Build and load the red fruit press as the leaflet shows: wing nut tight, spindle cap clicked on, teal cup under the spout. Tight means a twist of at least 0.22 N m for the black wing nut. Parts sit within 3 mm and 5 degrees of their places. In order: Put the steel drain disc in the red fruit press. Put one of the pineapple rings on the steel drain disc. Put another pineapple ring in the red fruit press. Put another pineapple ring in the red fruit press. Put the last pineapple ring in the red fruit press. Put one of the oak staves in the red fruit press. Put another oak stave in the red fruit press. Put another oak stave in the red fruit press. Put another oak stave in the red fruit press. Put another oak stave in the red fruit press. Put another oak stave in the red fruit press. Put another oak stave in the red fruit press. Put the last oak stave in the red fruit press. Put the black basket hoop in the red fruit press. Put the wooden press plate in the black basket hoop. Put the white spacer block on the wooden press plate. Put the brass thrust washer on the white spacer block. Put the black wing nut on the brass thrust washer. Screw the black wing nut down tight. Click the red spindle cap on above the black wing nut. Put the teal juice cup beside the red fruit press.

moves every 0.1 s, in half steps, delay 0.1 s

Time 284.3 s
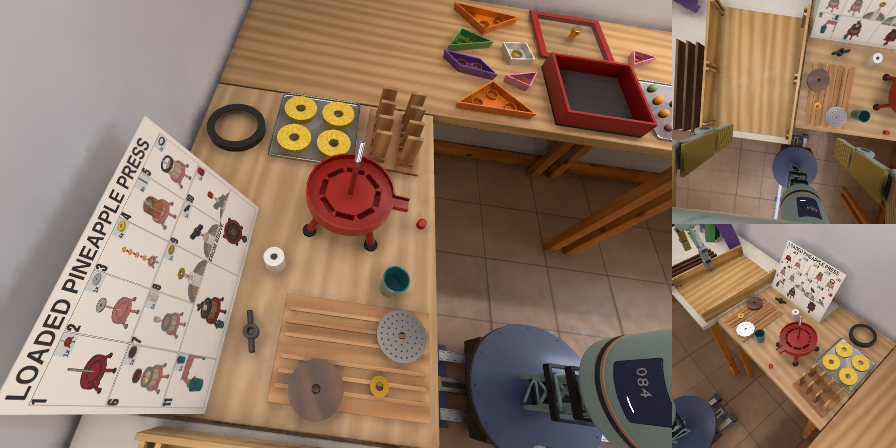C563 R544580210500600500512500599176e645438231

hold
B505500500
B517500500
B532500500
B543500500
B546500500
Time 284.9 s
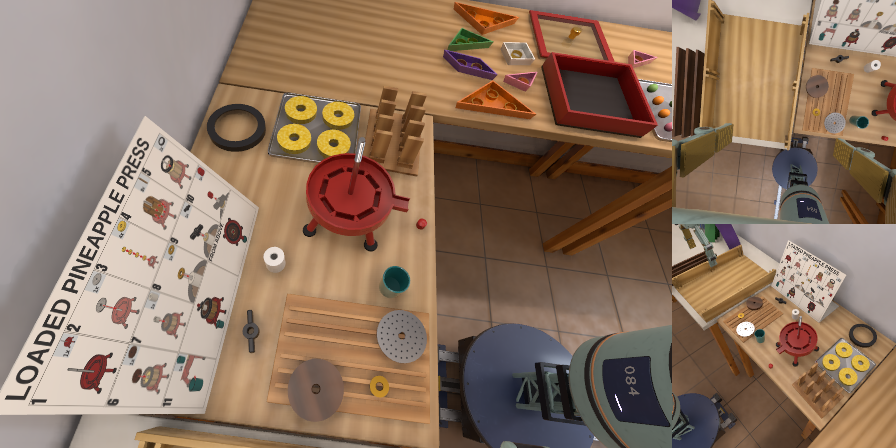C563 R535580211499600500512500599176e639438232

B540500500
B527500500
hold
hold
hold
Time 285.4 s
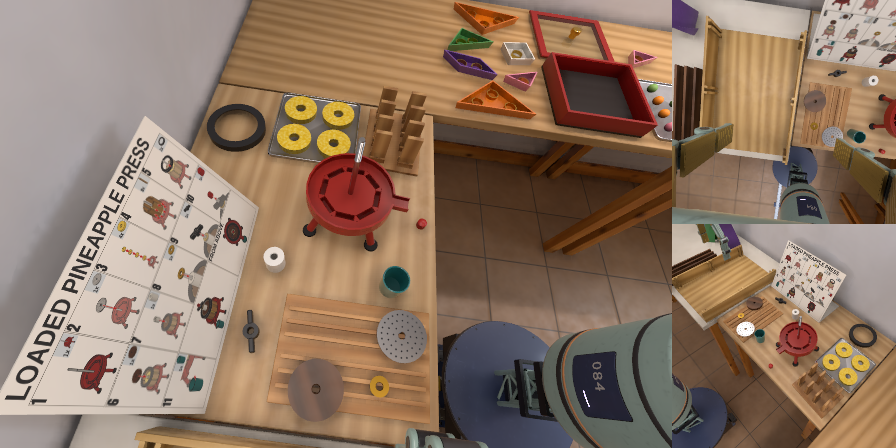C563 R520580213501600500512500599176e621438234

hold
hold
hold
hold
R500486500
R502474501500500500460
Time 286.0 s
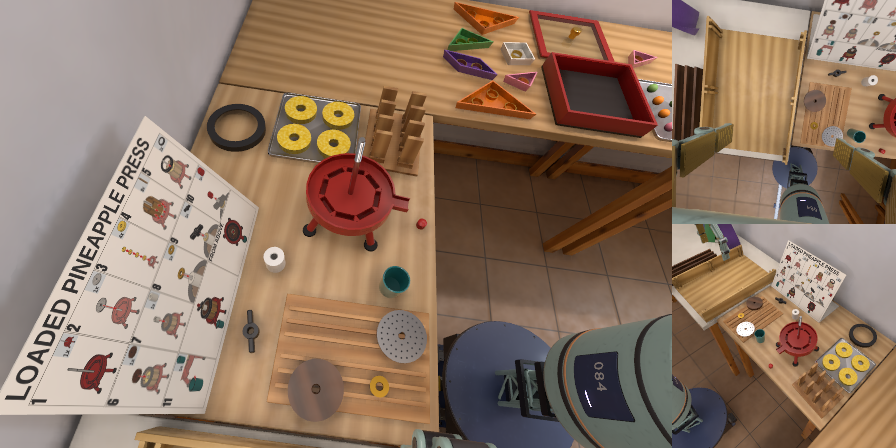C563 R521579213500600500512500599176e622438234

R504478508500502500460
R506498518500504500460
R513532534500506500460
R523560551500510500460
R528580563500512500473
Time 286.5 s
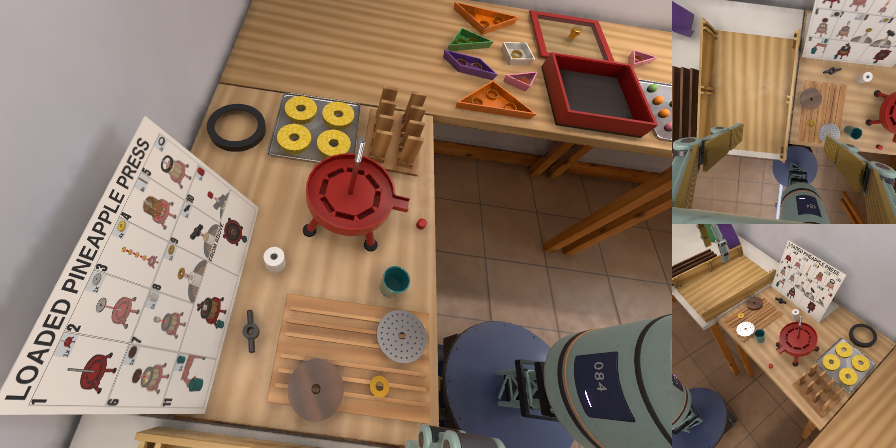C563 R523580218500600500516500599141e624437236

R530588570500514500500
R532590574500514500500
R531592575503514500500
R534592575503514500500
R532592574504514501500
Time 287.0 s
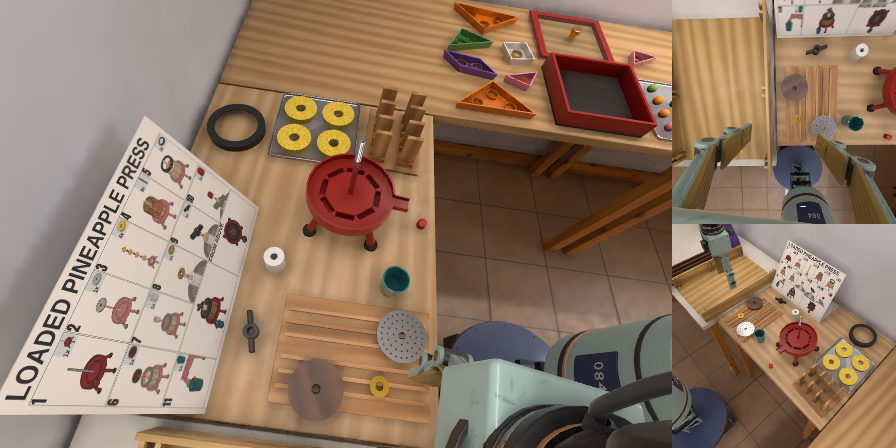C563 R531605237500600499528501596122e617439242

R532592574504514501500
R531592573504514501500
R532592574503514500500
R532590574503512500500
R529588571504512501500
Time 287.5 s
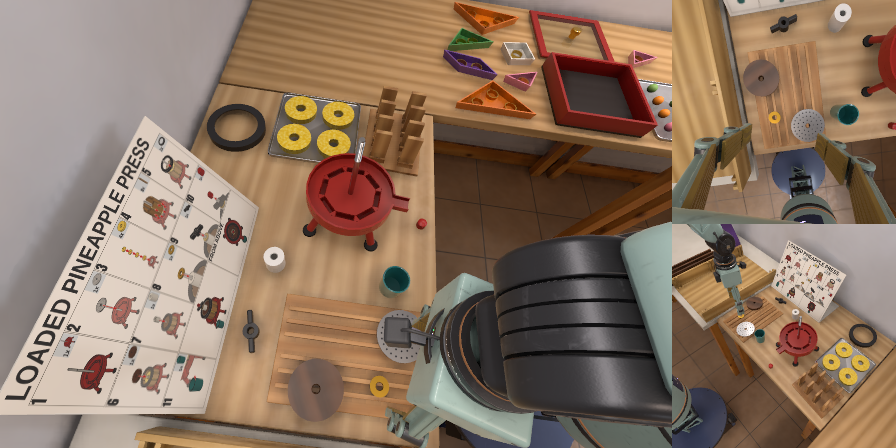C563 R539630257501600498541501591122e604445252

R529584566504512501500
R524572552504510501500
R515558538504508501500
R507540519
R502526507
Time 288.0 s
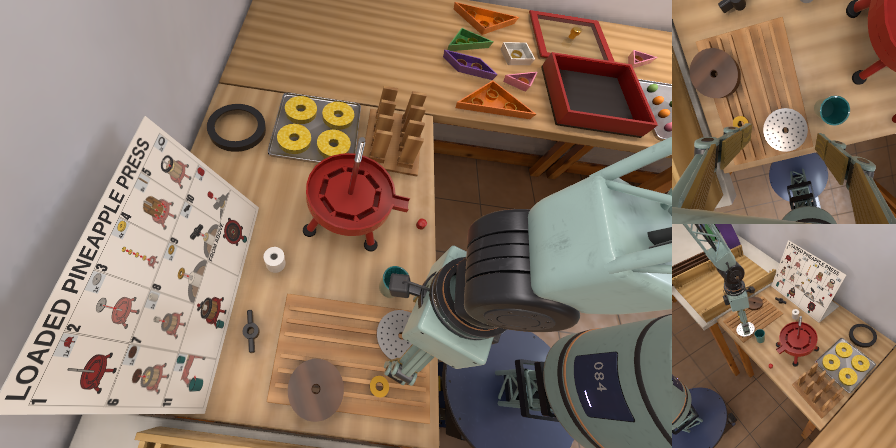C563 R545649271500600499549501587122e590455263

R500512500
hold
hold
hold
R501512498
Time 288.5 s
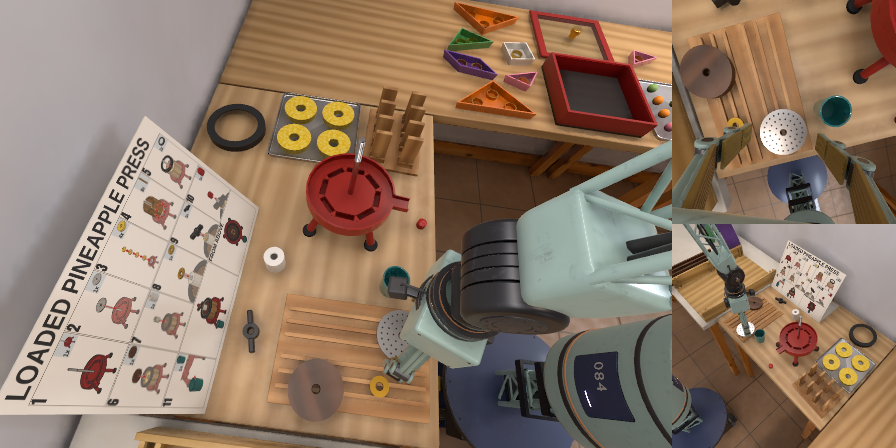C563 R545652272500600500549500587122e587457264

R500524497
R498530499
R500526500
R500518500
R500512500500500500467
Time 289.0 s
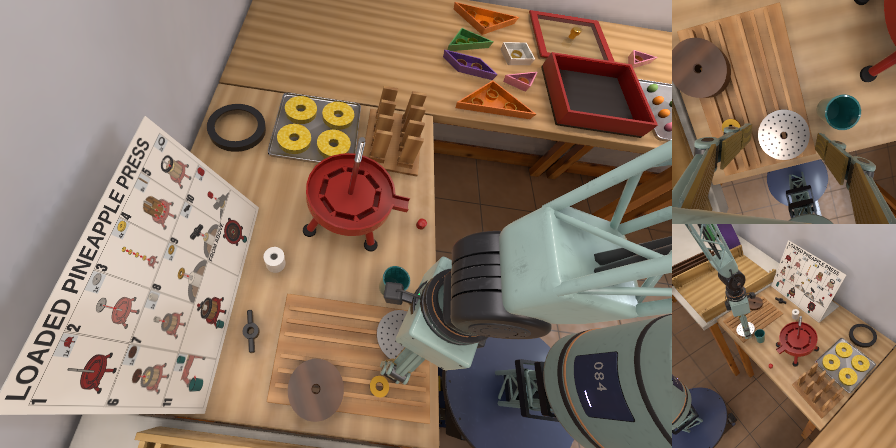C563 R545658271501600500549500587122e582461264

hold
R500502500
hold
hold
hold
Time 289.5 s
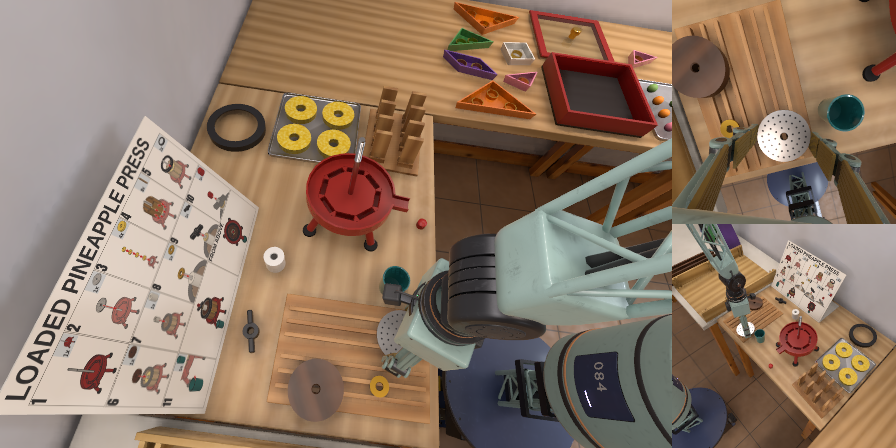C563 R545659271501600500549500587098e580462265

R500498500
R500486500
R499466502
R498436509
R495414519
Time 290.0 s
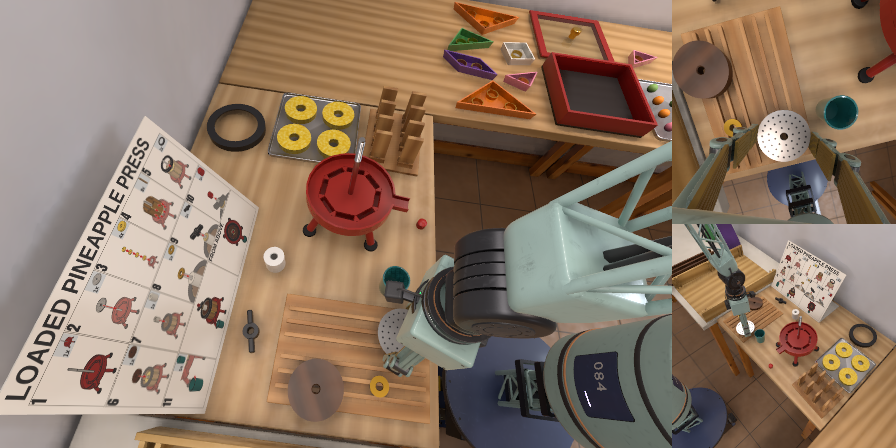C563 R545654272500600500549500587098e583460264

R485404540
R476406560
R471414578500502500500
R469420586
R468426591
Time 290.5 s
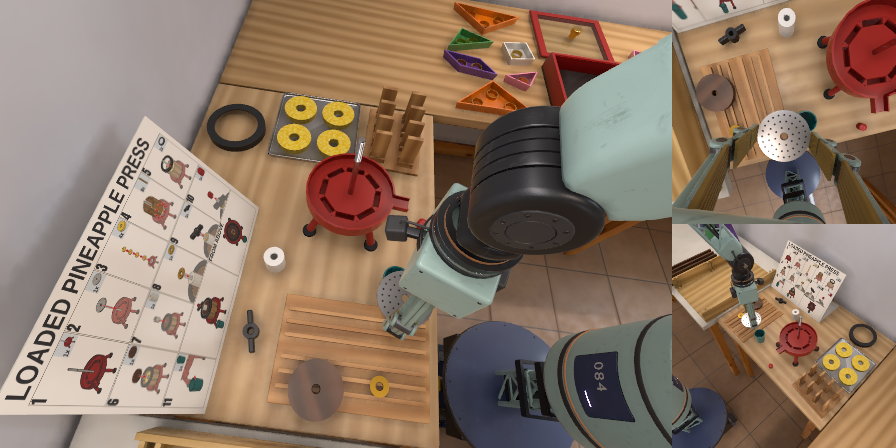C563 R540630286500600499549501587098e602448267

R467426592
R467424592
R464424593
R465424591
R467426592
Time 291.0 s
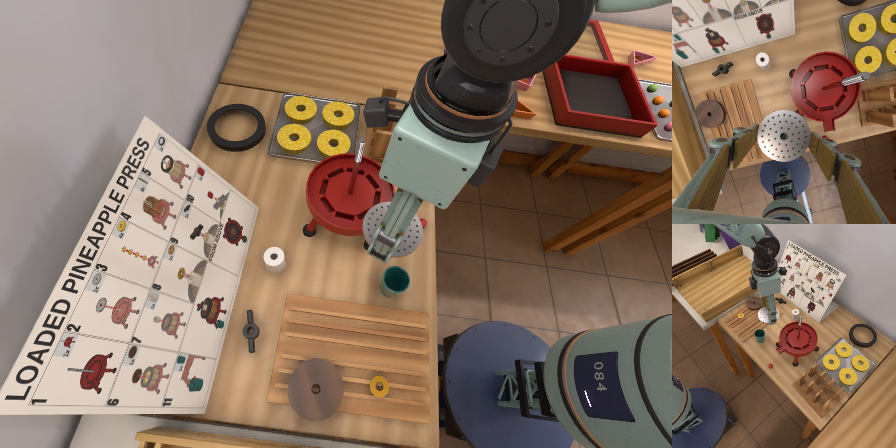C563 R531609310500600499549501587098e611445275

R467430592
R464436595
R466458594503500500500
R467480590
R472502573
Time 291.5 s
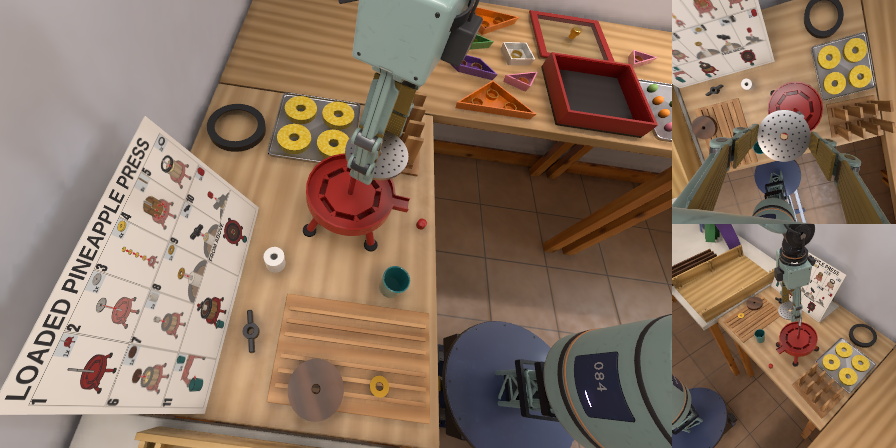C563 R523593334500600498549501587098e611447284

R482510553
R490518528
R497518510
R500514500
hold
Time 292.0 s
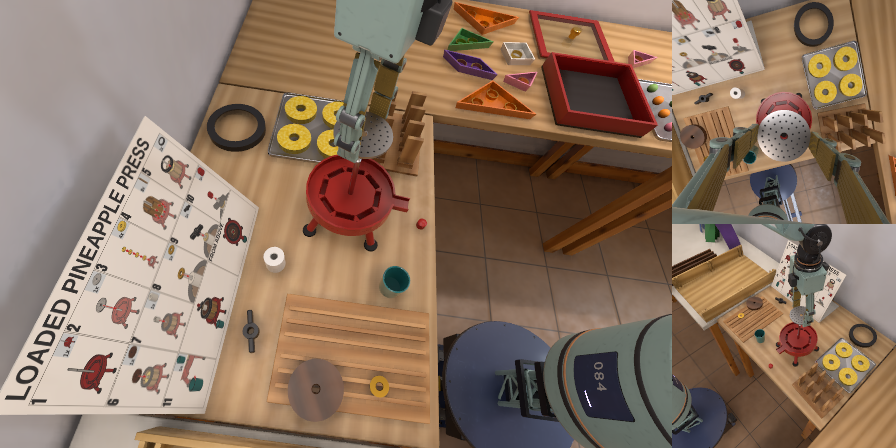C563 R519597343500600500549500587098e606452291

hold
hold
R500508500498500499500
R500518500
R500530500498500499500
R500540500
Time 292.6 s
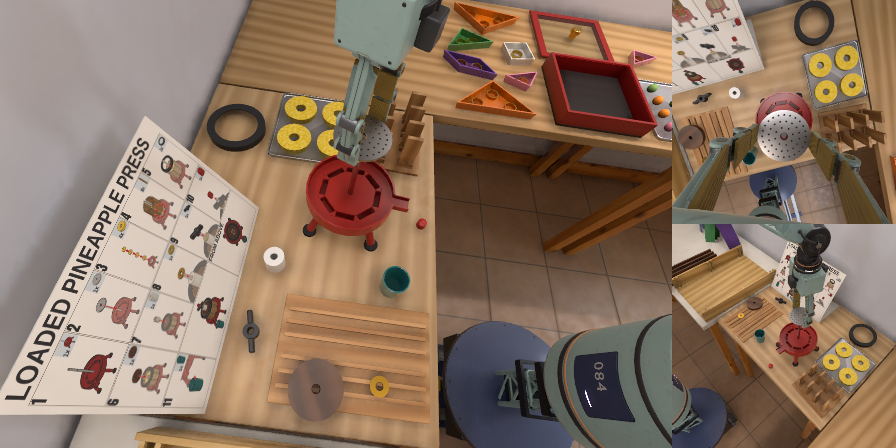C563 R519599343501600499549500587098e605452292

R500562500
R500582500
R500592500
R501590498
R500592500
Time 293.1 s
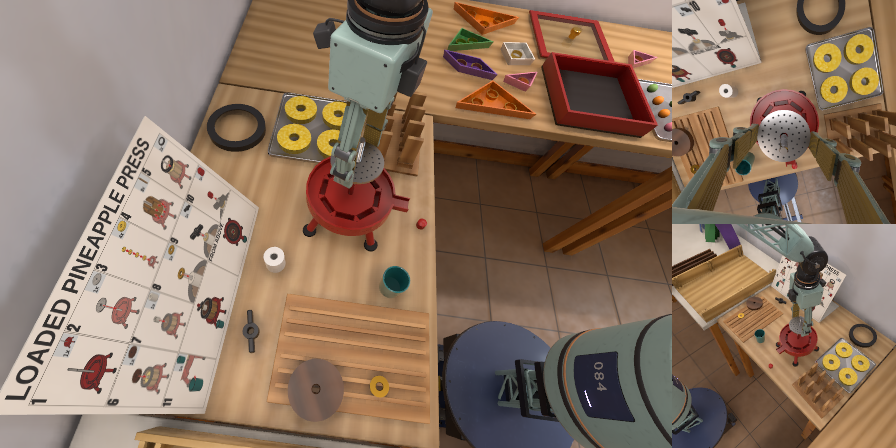C563 R519617343502600498549501587098e597459297

R500586500
R500574500
R501556498
R501536498
R500522500502500501514
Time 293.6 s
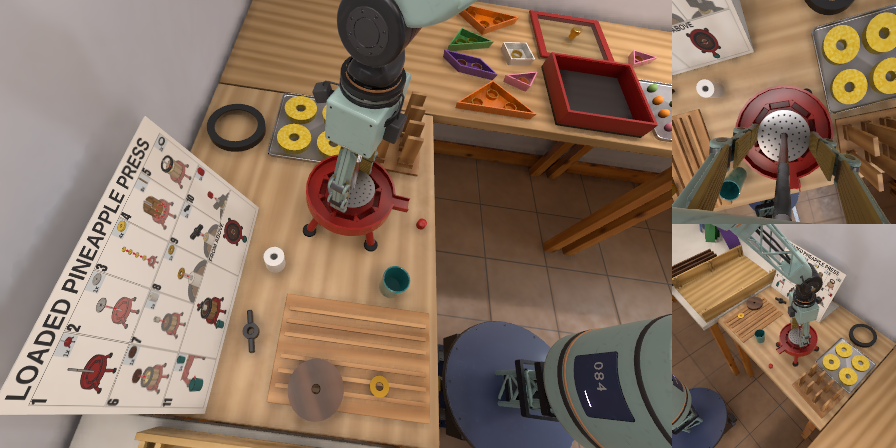C563 R519639343501600499549501587098e587468302

hold
R500502500
hold
hold
hold
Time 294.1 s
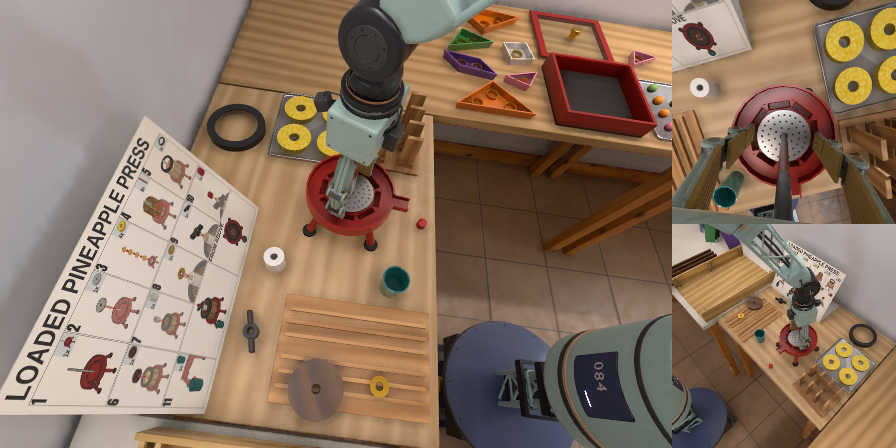C563 R519642343501600499549500587112e586469303

R500484500
R499466504500500500492
R493448518500504500500
R481446539500510500500
R466466568498520499500
